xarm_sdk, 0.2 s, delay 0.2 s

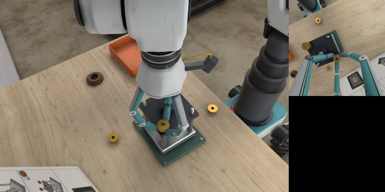R 604 135 129, 0 0 -100, 79 61 0, 26, tips 0 -19 200, 17 10 200, -16 10 200. Camera 750 373 594, -26 -56 -79, -86 51 -8
arm.set_servo_cartesian([603.9, 134.9, 129.2, -180.0, 0.0, 127.5])
arm.set_gripper_position(124)
arm.move_thumb(0.0, -18.8, 200.1)
arm.move_index(17.2, 9.9, 199.9)
arm.move_middle(-16.0, 9.9, 200.0)

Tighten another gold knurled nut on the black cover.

arm.set_servo_cartesian([603.2, 134.9, 129.1, -179.8, -0.2, 81.7])
arm.set_gripper_position(33)
arm.move_thumb(0.0, -0.9, 193.7)
arm.move_index(-4.5, -2.2, 191.2)
arm.move_middle(5.3, -3.3, 191.0)
